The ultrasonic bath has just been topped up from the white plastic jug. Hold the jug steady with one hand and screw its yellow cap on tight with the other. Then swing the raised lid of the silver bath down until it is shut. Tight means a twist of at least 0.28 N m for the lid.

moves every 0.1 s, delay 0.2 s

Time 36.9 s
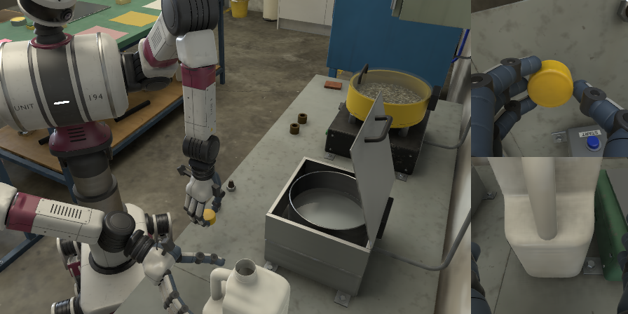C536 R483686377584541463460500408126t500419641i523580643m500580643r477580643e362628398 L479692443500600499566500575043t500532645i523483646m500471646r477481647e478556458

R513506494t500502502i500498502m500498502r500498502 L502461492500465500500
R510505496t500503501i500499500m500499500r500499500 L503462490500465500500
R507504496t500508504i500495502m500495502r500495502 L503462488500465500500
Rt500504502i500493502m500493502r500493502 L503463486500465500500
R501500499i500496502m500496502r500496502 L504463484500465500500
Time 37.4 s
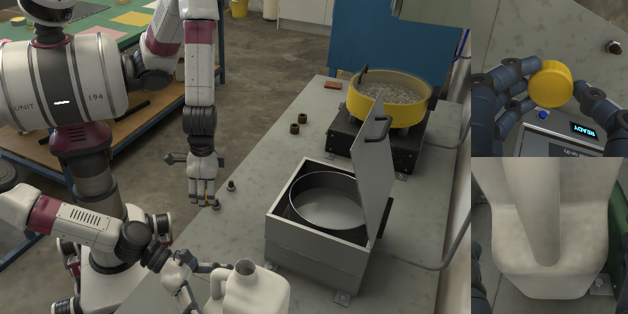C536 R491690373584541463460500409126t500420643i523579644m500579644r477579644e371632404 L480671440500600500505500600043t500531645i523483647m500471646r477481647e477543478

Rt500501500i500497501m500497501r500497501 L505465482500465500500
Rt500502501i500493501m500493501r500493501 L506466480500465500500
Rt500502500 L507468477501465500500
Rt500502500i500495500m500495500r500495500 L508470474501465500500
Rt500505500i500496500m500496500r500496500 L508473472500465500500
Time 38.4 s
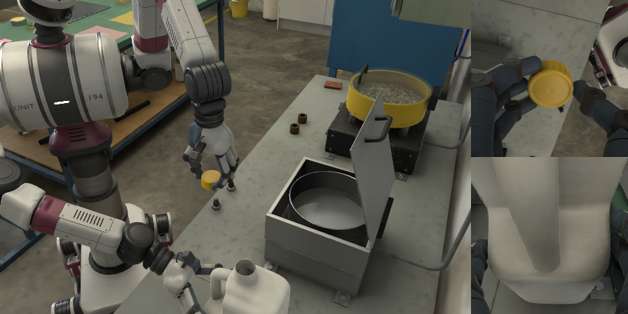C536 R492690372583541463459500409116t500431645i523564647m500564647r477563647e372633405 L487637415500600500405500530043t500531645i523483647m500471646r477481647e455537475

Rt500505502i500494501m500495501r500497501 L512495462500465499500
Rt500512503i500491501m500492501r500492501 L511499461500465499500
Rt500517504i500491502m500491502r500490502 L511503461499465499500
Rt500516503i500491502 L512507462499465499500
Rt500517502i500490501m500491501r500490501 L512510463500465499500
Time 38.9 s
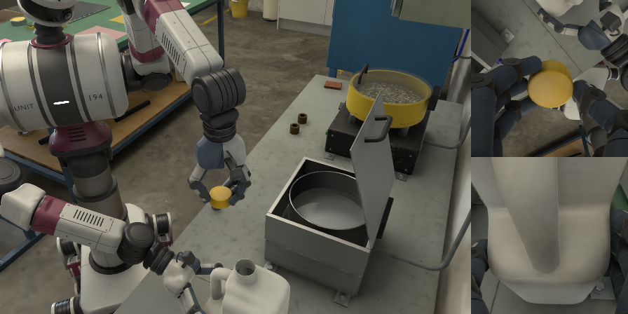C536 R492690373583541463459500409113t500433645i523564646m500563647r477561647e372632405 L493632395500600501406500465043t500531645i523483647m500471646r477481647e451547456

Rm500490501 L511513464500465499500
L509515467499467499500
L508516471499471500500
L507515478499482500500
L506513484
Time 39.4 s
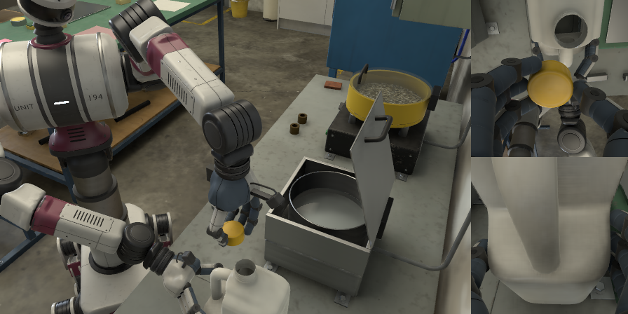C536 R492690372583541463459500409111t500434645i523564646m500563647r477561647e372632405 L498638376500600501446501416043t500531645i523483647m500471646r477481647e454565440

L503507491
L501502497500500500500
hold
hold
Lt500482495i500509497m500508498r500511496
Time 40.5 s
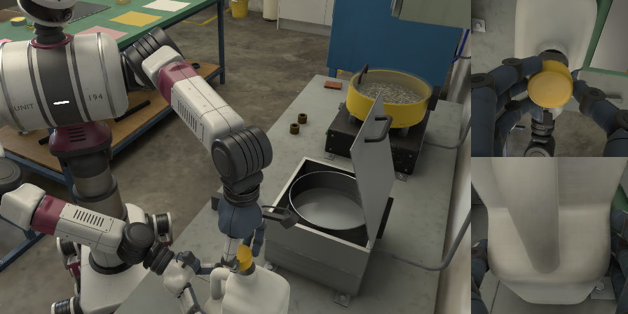C536 R492690373583541463459500409111t500434645i523564646m500563646r477561647e373632405 L502643367500600500460500408042t500531644i523484647m500471647r477481647e460576434

L504503498
L503504499500499499500
L501504500500492499500
L500504500500485500500
L500505500500481500500
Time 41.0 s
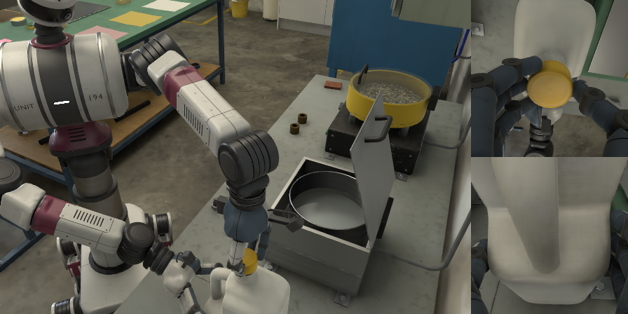C536 R492690373583541463459500409111t500434645i523564646m500563646r477561647e372632405 L504645366500600500461500408042t500531644i523484647m500471647r477481647e462578434

L500505500500482500500
L499505500500489500500
L500505500500496500500
L500506500
L500506500
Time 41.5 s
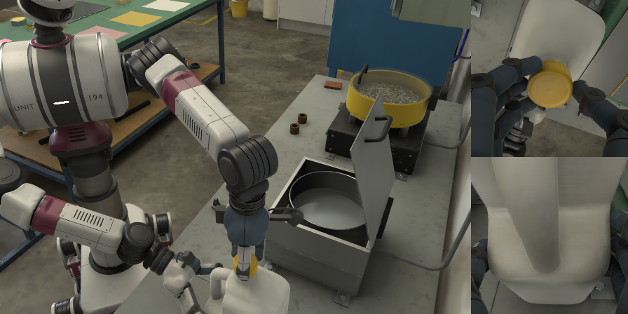C536 R492690373583541463459500409111t500434645i523564646m500563646r477561647e372632405 L504647366500600500488500401042t500531644i523484647m500471647r477481647e461579433

L500505500
L500505500
L500506500
L500506500
hold
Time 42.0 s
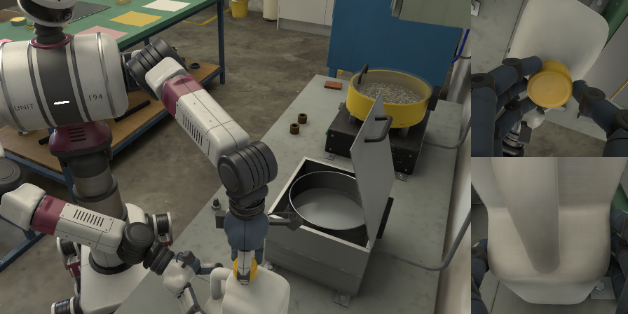C536 R492690373583541463459500409111t500434645i523564646m500563646r477561647e372632405 L504650367500600500489500401042t500530644i523484647m500471647r477481647e461580433

L500500499
hold
L500501500
L500501500
hold
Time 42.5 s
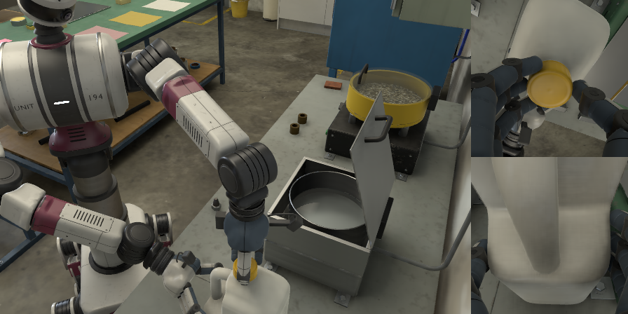C536 R492690373583541463459500409111t500434645i523564646m500563646r477561647e372632405 L504650367500600500489500401042t500530645i523484647m500471647r477481647e461581432

hold
hold
L500501500500510500500t500475492i500512496m500513497r500516494
L500502500500525500500t500475491
L500502500499538501500
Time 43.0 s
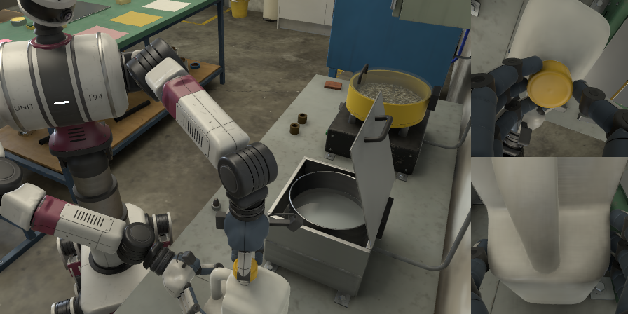C536 R492690372583541463459500409111t500434645i523564646m500563646r477561647e373633405 L504650366500600500489500401042t500531645i523484647m500471647r477481647e461581433

L500502500499548501500r500516494
Ri500489503 L500502500500553500500
L500502500500554500500
L500502500500555501500
L500501501500555501500
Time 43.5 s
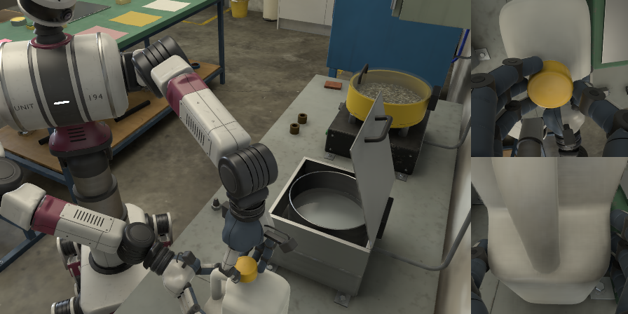C536 R492690372583541463459500409111t500434645i523564646m500563646r477561647e373632405 L504651366500600500427500432042t500531645i523484646m500472647r477482647e464580434

L500501501500554501500
L500502500500554501500
L500502500500554501500
L500502501500554501500
R501501500 L500502501500554501500
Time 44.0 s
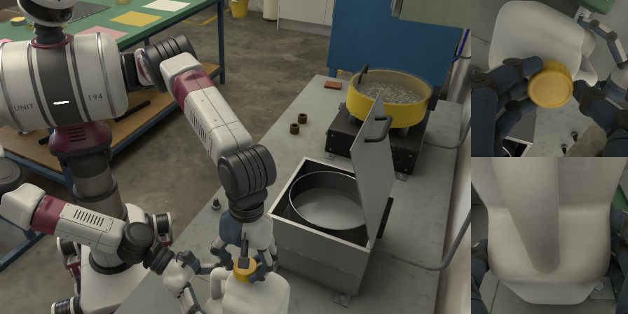C536 R492690373583540462459500409111t500434645i523564647m500563646r477561647e373633405 L504651366500600500403500525042t500531645i523485646m500472647r477482647e468578436

L501502501500554501500
L501502501500554501500
L501502501500554500500
L501502501501554500500
L501503501501554500500
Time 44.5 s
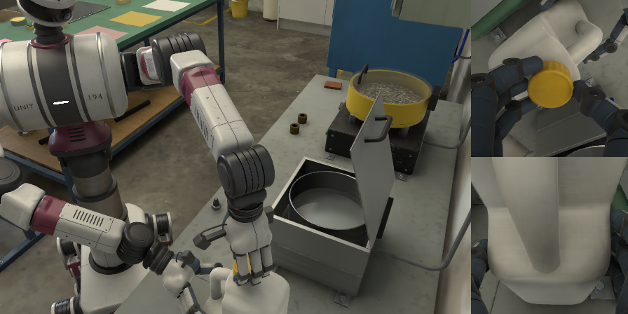C536 R492690373583540463459500409111t500434645i523564647m500563646r477561647e372633405 L503651366500600499468501595042t500531645i523485646m500472647r477482647e473577438

L502503501501554501500
L502502501501554501500
L502502500501554500500
L501503500500551500500
L501503500500546500500
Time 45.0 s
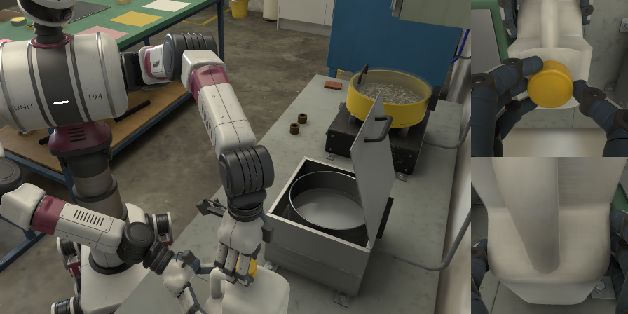C536 R492690373584540463459500409111t500434645i523564647m500563646r477561647e372633405 L503651367500600499563501578042t500531645i523485646m500472647r477482647e477577440

L501502499500539500500
L501502499501532499500
L501502499501526499500
Ri500490501 L501502499500520500500
L501503499500514500500
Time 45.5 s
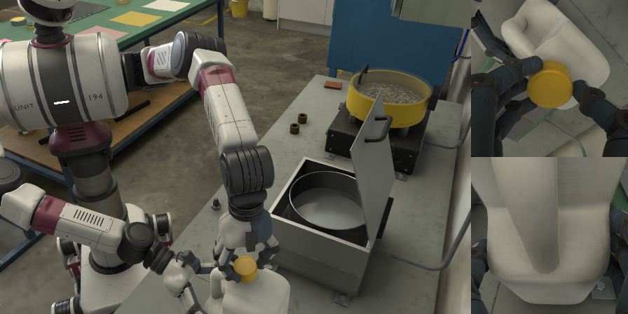C536 R492690373584540463459500409111t500433645i523563647m500562646r477561647e372633405 L503651367500600499599500510042t500531645i523485647m500472647r477482646e481578442

L500502499500509500500
L500502499500506500500
L500502499500505499500
L500502500500505499500
L500502500501505500500
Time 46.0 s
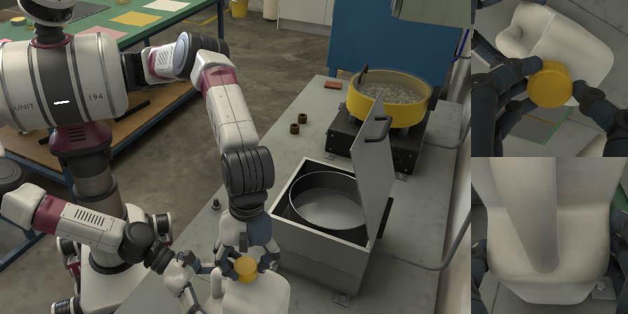C536 R492690373583540462459500409112t500433645i523563646m500562646r477560647e373633405 L504651367500600499599500488042t500531644i523484647m500471647r477482646e482579442

L500502500501505500500
L500502500500505500500
L500502501500505500500
L500502502500505500500
L500502501501505500500
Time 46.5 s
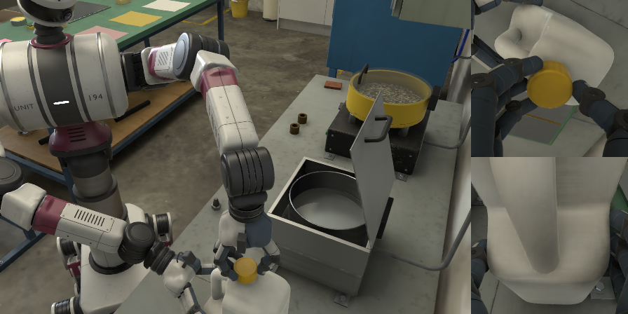C536 R492690372583541462458500409112t500433645i523563646m500562646r477560647e373633405 L504651366500600499598500481042t500531644i523484647m500471647r477482646e482579442

L500502501501505499500
L501503501500508499500
L501502502500511500500
L501502502501512500500
R500500500500500500500 L500500500500498500500i500513495m500513496r500513495
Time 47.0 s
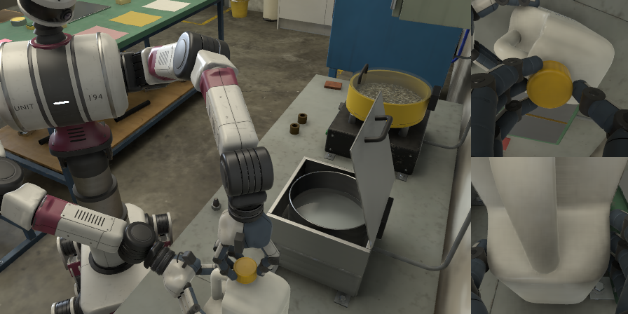C536 R492690372583540461458500409112t500433645i523563646m500562646r477560647e373633405 L504651366500600499596499473041t500530644i523484647m500472647r477483646e482579442

hold
hold
hold
hold
Lt500482495i500509497m500509498r500509497
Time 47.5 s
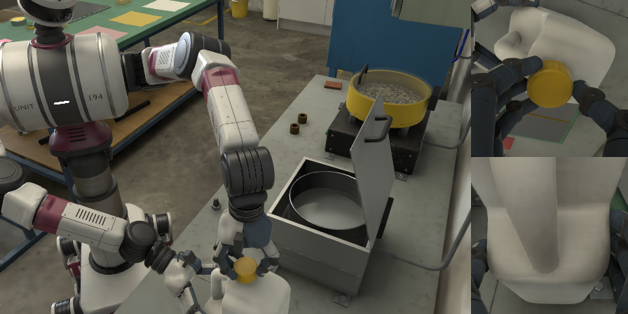C536 R492690372582540460457499410111t500433645i523563646m500562646r477560647e373632405 L504651366500600499596500471041t500530644i523484647m500472646r477483646e483579442

Rt500513502i500493501m500494501r500493501 L500499500t500495499i500503499m500503499r500503499
Rt500504501i500498500m500498500r500498500 L500498500t500501500i500499500m500499500r500499500
R499500501t500499500i500501500m500501500r500501500 L500495500t500502500i500498500m500498500r500498500
R498499501t500498500i500502500m500502500r500502500 L501488501t500503500i500497500m500497500r500496500
R496498502t500497500i500503500m500503500r500503500 L501480501499499499500t500504500i500495500m500496500r500495500
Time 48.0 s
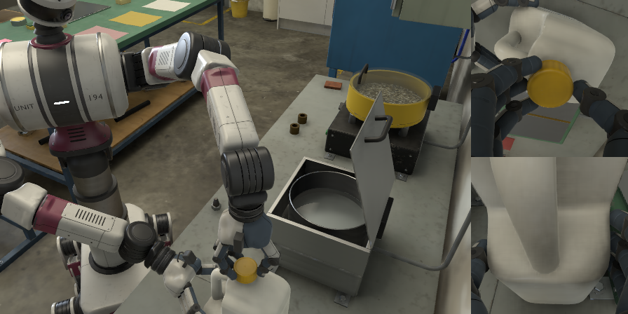C536 R492690372583540461457499410112t500433645i523564646m500563646r477561646e373633405 L504651366500600499596500471044t500532645i523483647m500471646r477483646e483579442

R493496503t500496500i500504500m500504500r500504500 L505471502498495498500t500513500i500481499m500488500r500480500
R490495505t500492500i500509500m500509500r500510500 L511465505498490496500t500496500i500497500m500504500r500499500
R485493506t500489497i500513497m500514497r500515497 L522462508497486494500t500488500i500507499m500512500r500511500
R479490509t500491497r500513497 L531462511496484493500t500488500m500512500r500512500
R472487512r500507497 L538465514495484494500t500488500i500512500m500512500r500512500
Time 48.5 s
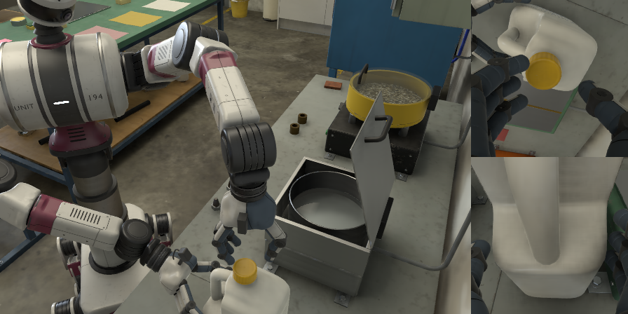C536 R489689374583540461458500409125t500427645i523571646m500570646r477568646e370631403 L506639367503600497598496478058t500539645i523471647m500463647r477469647e482574445

R466486513t500497498 L541469515494484494500t500488500i500505500m500512500r500506500
R463486513 L543471515494484494500t500488500i500505500m500511500
R462486512 L543471515494484494500t500497499m500501499r500503499
R464488511 L543471515493484494500t500490496i500508498m500504498r500507498
R469490509 L543471515493484494500t500498500i500501500m500501500r500501500
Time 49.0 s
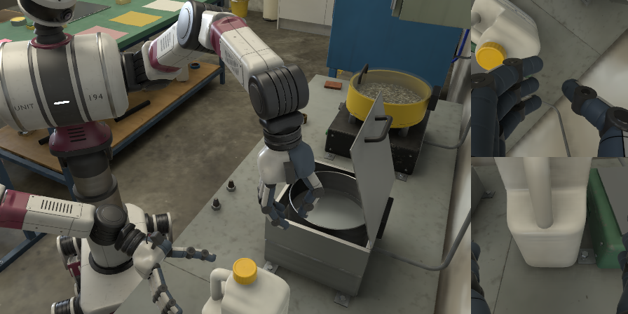C536 R474682380583540461458500409126t500419642i523580643m500580643r477580643e355624394 L527621374516598490598485509019t500520645i523485647m500483647r477486647e485566453

R476493506 L543471515492484494500t500490497i500504499m500506499r500504499
R483496504 L542473515492484494500t500484493i500507497m500510497r500507497
R491498502 L542476517492485495500t500501500i500499500m500499500r500499500
L539482519492487496500t500506504i500495502m500497502r500495502
R500500500 L535492523493488496500
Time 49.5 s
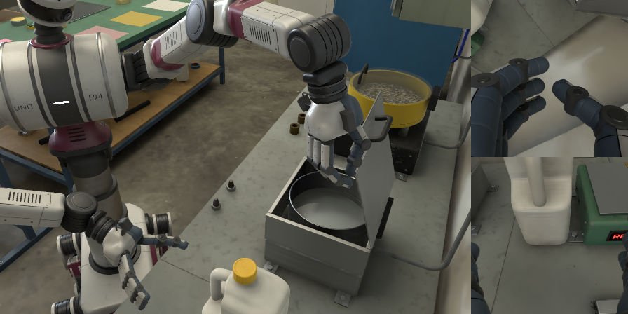C536 R459677384583540461458500409126t500418641i523580643m500580643r477580643e341619390 L550605383530594483589479540002t500509641i523492645m500489645r477492645e489565458

L529501525494489497500t500504503m500499501
L522507525495492499500i500499500
L516512523497496500500
L511514519499498500500
L507512514
